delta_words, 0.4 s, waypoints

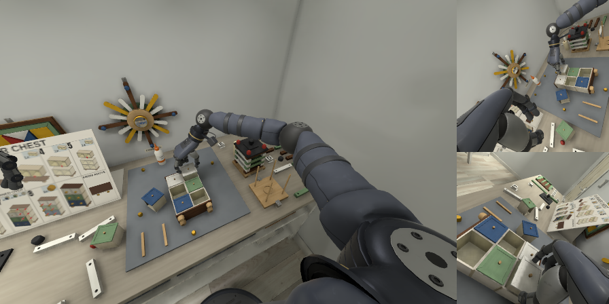R -168 473 431, 0 100 0, -88 -1 -47, 36, tips 15 12 124, 15 82 125, 6 45 63, -10 42 56, -22 42 51. L -385 215 143, 0 100 0, -17 0 -99, 23, tips 15 -27 124, 24 -66 126, 7 -66 125, -10 -40 66, -21 -40 59. Base. Head -26 42. Camera 580, 0 66 75, 100 0 0

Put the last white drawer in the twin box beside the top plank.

R down 11 tipaway 0 close 15t501514499i502486499m500500500r500500500l500500500 L right 0 close 1t500501500r500500500l500500500 B500500500
